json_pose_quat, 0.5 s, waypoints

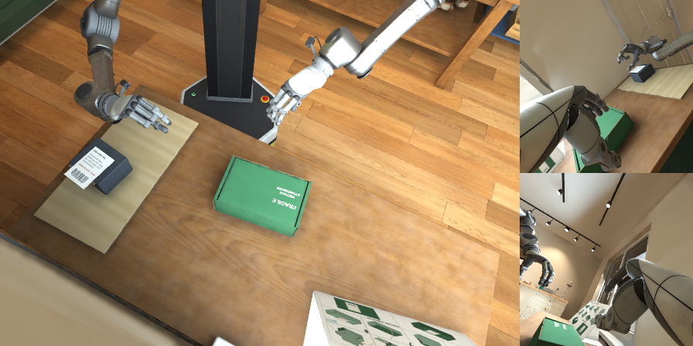R 632 -142 213, 37 85 -37, 28 28 92, 27, tips 14 21 134, 16 81 135, 7 47 80, -11 43 71. L 547 176 192, 23 -25 -94, -65 68 -34, 81, tips 11 -2 134, 25 -99 135, 6 -100 135, -11 -100 132. Base. Camera 1166 47 989, -46 7 -88, -1 100 9
{"right": {"position": [0.632, -0.142, 0.213], "rotation": [0.070, 0.228, 0.796, 0.556], "gripper": 0.027, "thumb": [0.014, 0.021, 0.134], "index": [0.016, 0.081, 0.135], "middle": [0.007, 0.047, 0.080], "ring": [-0.011, 0.043, 0.071]}, "left": {"position": [0.547, 0.176, 0.192], "rotation": [0.062, -0.365, 0.915, -0.161], "gripper": 0.081, "thumb": [0.011, -0.002, 0.134], "index": [0.025, -0.099, 0.135], "middle": [0.006, -0.100, 0.135], "ring": [-0.011, -0.100, 0.132]}, "base": [0.000, 0.000, 0.000]}

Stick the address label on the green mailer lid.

{"right": {"position": [0.633, -0.142, 0.212], "thumb": [0.014, 0.020, 0.134], "index": [0.016, 0.081, 0.136], "middle": [0.007, 0.047, 0.081]}, "left": {"position": [0.548, 0.176, 0.191], "gripper": 0.082, "middle": [0.006, -0.099, 0.135], "ring": [-0.011, -0.100, 0.131]}, "base": [-0.027, -0.162, 0.171]}
